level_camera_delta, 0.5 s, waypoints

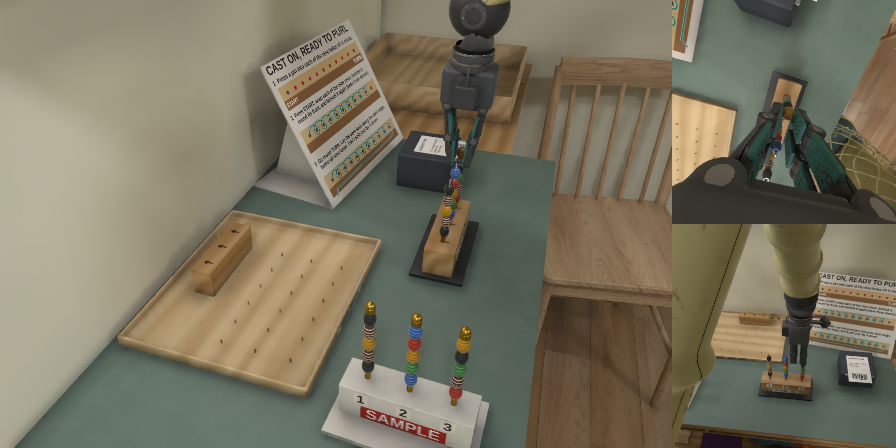R 207 463 883, 0 100 0, 94 0 -33, 15. Base. Camera 1443, 0 57 82, 100 0 0

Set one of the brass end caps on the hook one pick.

R500507500500500500511 B500500500
